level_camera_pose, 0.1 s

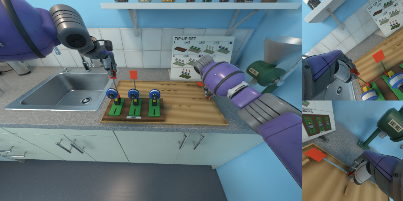R 345 399 459, 0 100 0, 100 0 -3, 7, tips 15 36 124, 23 58 125, 6 59 126, -10 41 58. L -179 232 417, -2 100 7, -4 7 -100, 0, tips 16 -39 124, 25 -54 125, 7 -54 126, -10 -43 56. Base. Head 2 44. Camera 427, 0 69 72, 100 0 0
R586600365500600500600500497007t500500500i500500500m500500500r500500500 L455558354498600507496507400000t500500500i500500500m500500500r500500500 B500500500 E500500

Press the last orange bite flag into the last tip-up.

R586600365500600500600500497000t502517494i498489496m499488494r500501499 L455558354498600507496507400005t500503500i500497500m500495500r500500501
